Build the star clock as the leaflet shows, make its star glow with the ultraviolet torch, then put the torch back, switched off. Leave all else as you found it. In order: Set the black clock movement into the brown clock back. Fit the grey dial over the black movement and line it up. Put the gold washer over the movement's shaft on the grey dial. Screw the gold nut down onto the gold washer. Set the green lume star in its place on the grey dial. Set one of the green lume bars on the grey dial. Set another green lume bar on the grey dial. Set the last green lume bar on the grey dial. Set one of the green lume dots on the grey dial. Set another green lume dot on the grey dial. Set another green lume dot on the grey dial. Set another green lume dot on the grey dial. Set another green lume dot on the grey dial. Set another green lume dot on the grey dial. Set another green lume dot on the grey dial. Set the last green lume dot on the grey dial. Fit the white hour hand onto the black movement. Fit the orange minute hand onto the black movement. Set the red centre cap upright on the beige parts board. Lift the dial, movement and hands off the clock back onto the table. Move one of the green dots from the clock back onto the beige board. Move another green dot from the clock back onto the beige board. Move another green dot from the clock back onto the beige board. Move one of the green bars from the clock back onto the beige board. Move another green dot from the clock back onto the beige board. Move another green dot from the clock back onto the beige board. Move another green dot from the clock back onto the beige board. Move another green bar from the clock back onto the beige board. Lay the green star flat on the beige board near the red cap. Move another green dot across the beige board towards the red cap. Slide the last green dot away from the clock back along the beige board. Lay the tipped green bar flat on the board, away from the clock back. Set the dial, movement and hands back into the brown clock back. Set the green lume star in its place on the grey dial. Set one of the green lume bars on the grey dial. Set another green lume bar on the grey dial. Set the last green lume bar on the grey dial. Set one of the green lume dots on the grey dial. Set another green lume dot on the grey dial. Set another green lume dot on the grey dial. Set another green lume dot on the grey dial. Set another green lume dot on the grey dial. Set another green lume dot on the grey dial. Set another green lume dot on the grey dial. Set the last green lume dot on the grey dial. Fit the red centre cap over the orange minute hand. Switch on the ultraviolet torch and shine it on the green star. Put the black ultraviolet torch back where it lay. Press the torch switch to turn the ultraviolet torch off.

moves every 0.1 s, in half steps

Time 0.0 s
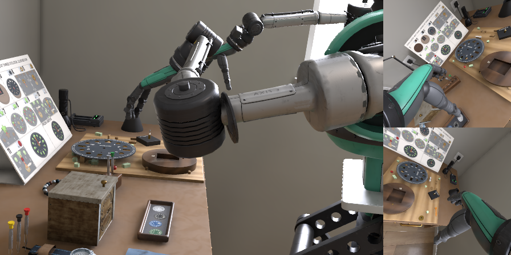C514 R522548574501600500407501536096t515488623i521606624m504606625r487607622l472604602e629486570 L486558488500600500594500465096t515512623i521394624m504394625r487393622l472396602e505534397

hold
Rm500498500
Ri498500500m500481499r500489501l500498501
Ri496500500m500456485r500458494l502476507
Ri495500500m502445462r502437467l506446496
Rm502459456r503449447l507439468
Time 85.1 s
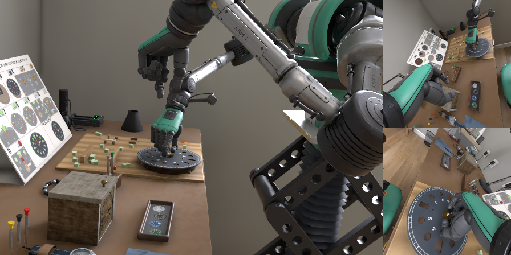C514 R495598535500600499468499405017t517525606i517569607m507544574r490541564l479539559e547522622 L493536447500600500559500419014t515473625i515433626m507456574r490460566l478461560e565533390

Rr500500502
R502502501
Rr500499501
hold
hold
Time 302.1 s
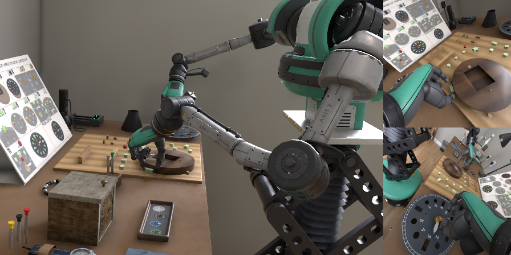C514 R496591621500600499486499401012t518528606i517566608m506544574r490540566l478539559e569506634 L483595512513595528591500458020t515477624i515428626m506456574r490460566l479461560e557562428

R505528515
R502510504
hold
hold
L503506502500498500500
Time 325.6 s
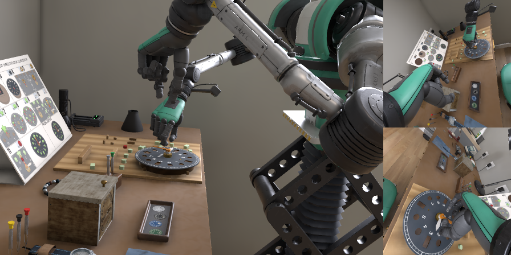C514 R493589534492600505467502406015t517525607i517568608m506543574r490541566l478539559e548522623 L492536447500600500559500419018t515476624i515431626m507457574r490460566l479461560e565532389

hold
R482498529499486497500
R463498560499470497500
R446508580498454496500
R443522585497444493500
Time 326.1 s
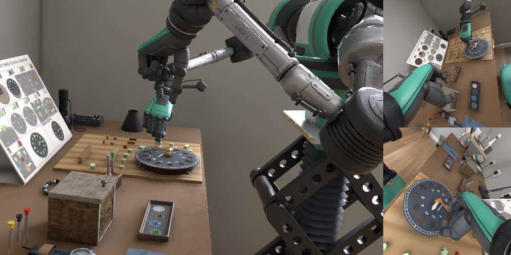C514 R486591546494600503491502400015t517525607i517568608m506543574r490541566l478539559e548520623 L493536447500600500559500419018t515476624i515431626m507457574r490460566l479461560e565532389

R439536587498434492500
R438544589500428493500
R450546573499434494500
R467542550500450496500
R484530526502468497500
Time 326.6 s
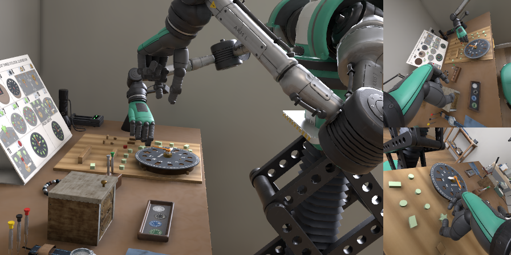C514 R474602564500600499542499409015t517525607i517568608m506543574r490541566l478539559e535527611 L492536447500600500559500419018t515476624i515431626m507457574r490460566l479461560e565532389

hold
R499502502
hold
Rt500501500i500499500
R502504501t501505500i501495500e494494501
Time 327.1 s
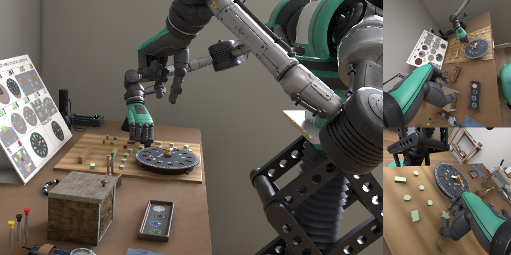C514 R473602564500600500545500411015t517526607i517568608m506543574r490541566l478539559e533528608 L493536447500600500559500419018t515476624i515431626m507457574r490460566l479461560e565532389

R502512504500498500500
R502516504t500504500i500494500
R502512501i501494500
Rt500501500i501494500
R500502500t500502500i501494500
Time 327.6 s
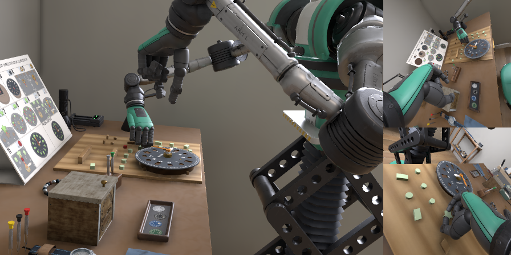C514 R474605565500600500546500411005t518531607i519559609m506543574r490541566l478539559e532528608 L492536447500600500559500419018t515476624i515431626m507457574r490460566l479461560e565532389

Rt500501500i500499499
Rt500502498i500497497r500500499
R502498501t501506496i501493495m500500497r500500497l501500497
R501494498t501508496i502491495
R504478490500508500500m500500497r500500497
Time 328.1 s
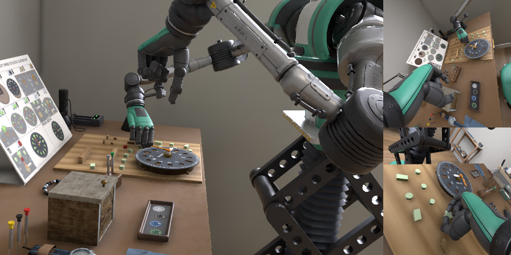C514 R474604565500600500545500411003t518533606i519559608m506543571r490540563l479539557e532528608 L492536447500600500559500419018t515476624i515431626m507457574r490460566l479461560e565532389

R506458478500524500500t500508496i501490495m501500497r500500497l501500498
R510450457500544500500t500508496i501489495m501500497l501500498
R516458432500564500500m500500497r500500497l500500498
R521474417500576500500m500500497l500500498
R522490410498580499500m500500497r500501497l500500498
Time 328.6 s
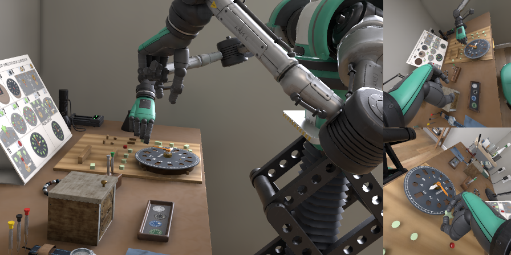C514 R477595549500600501497501400003t518533606i518559608m506543567r490540559l479539554e540524617 L493536447500600500559500419018t515476624i515431626m507457574r490460566l479461560e565532389

R520506423497568501500e517492515
R513516449497552501500m500501497r500501498l500501498
R506516475497532501500
R504510490
Rm500501499r500501499l500501499
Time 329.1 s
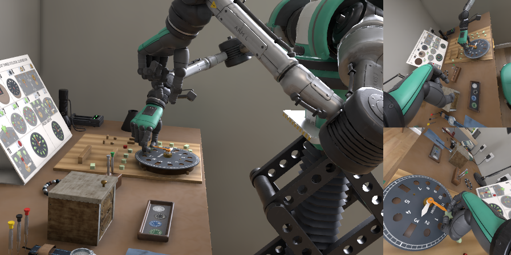C514 R480598540501600500465500406004t518533606i518559608m507544563r490541557l478540552e543524619 L492536447500600500559500419018t515476624i515431626m507457574r490460566l479461560e565532389

R500500500
hold
hold
hold
R499500502
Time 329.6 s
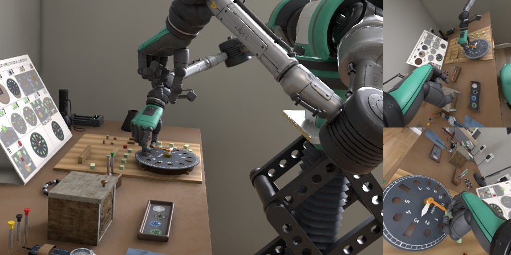C514 R480598540500600500465500406004t518533606i518559608m507545563r490542556l478541551e543524619 L492536447500600500559500419018t515476624i515431626m507457574r490460566l479461560e565532389

hold
hold
R500500500
R498502499495500492500
R498502496492498486500
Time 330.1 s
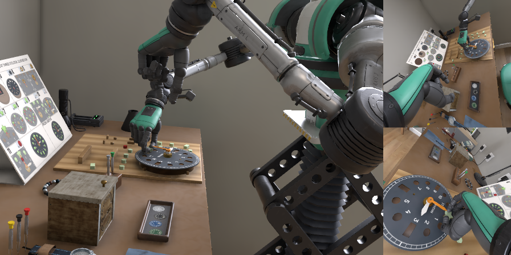C514 R480598540504600498465499406004t518533606i518559608m507545563r490542556l478541551e542524618 L493536447500600500559500419018t515476624i515431626m507457574r490460566l479461560e565532389

R498502496493498489500
R499502497
R500502500
R500502500
R500504500
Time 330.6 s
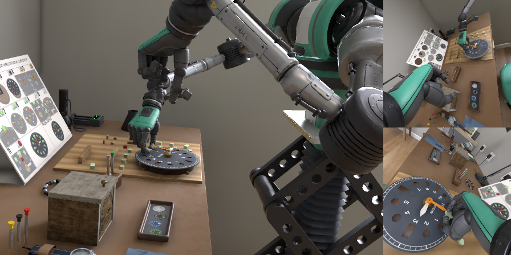C514 R479599539507600496466498406004t518533606i518559608m507545563r490542556l478541551e541525617 L493536447500600500559500419018t515476624i515431626m507457574r490460566l479461560e565532389

R500504500
R500506500
hold
R500504500
hold
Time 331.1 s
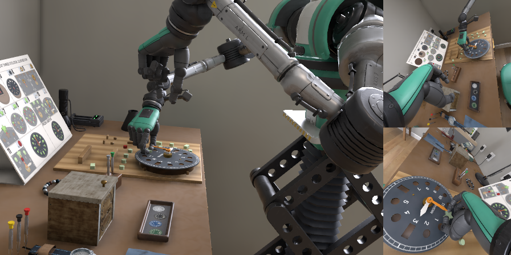C514 R479600539507600496466498406004t518533606i518559608m507545563r490542556l478541551e541526617 L493536447500600500559500419018t515476624i515431626m507457574r490460566l479461560e565532389

hold
Rt500504498i501494497
R502502501t500500501i500499500
Rt500499500i500501500
R500500500t500498500i500502500 L500498500
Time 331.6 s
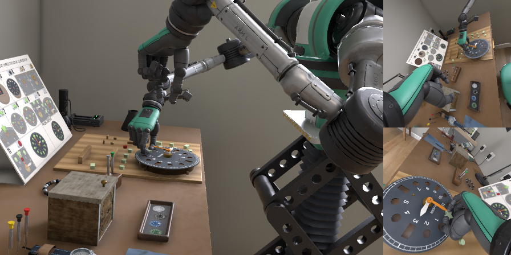C514 R479600539507600496466498406005t518532607i518560608m507545563r490542556l478541551e541526617 L493536447500600500559500419018t515476624i515431626m507457574r490460566l479461560e565532389

R500498500t500497501i500502500
R500494500t500496501i500503500
R500486500t500495500i499506499m500499504r500498502l500500502
R500474500500502500500t499497499i499505499m500498507r500498506l500499503
R495448497500510500500t500500499m500498508r500499506l501498506
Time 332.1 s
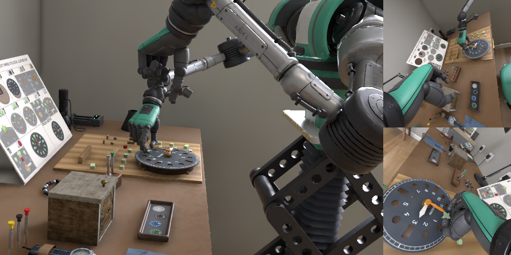C514 R479596539507600496465499407013t517526607i517566608m507543568r490540560l478541553e541525617 L493536447500600500559500419018t515476624i515431626m507457574r490460566l479461560e565531389

R485424491502522501500m500500506r500500504
R464414475502538501500m500500505r500500502l500500503
R439422458503550502500t500501500i500499500r500500502l500500502
R416452441503556502500r500500502l500500502e441494454
R406488432503558502500r500500502e431508434
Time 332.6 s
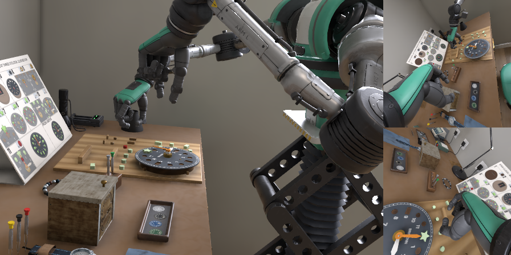C514 R465579530504600496431500427011t518528606i517566608m507543574r490540565l478539559e535520614 L493535447500600500559500419018t515476624i515431626m507457574r490460566l479461560e565531389

R406526432503558502500r500500502
R410552437504558505500
R426578449505558503500
R445594459505556503500
R470588477505546503500
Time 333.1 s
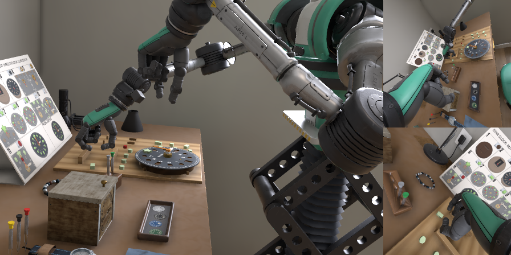C514 R445596516501600499405501469011t518528606i517565608m507543574r490540566l478539559e522529591 L492536447500600500559500419018t515476624i515431626m507457574r490460566l479461560e565532389

R487566490503532502500
R498536499502518504500
R502514501
R502504501
hold
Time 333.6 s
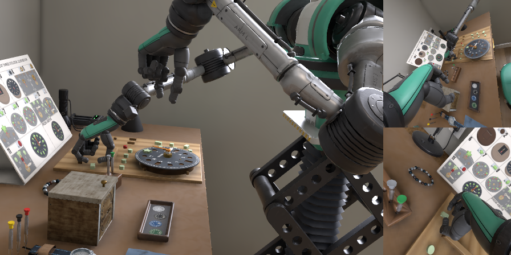C514 R444602515499600500402499480011t518528606i517565608m507543574r490540566l478539559e522534584 L493535447500600500559500419018t515476624i515431626m507457574r490460566l479461560e565532389

hold
hold
R500508500t500505500i501495500
R499516502
R499516502i501495500
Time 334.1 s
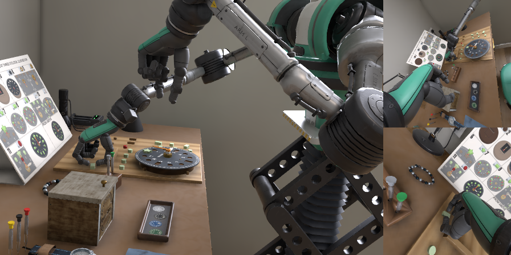C514 R444604516500600500402500480005t518532606i518561608m507543574r490540566l478539559e522535584 L493536447500600500559500419018t515476624i515431626m507457574r490460566l479461560e565532389

R500508500i500495500
Rt500501500i500495500
R500502500t500502500i500495500
Rt500499499i500499499
Rt501503497i501497497m500500498r500500498l501500499
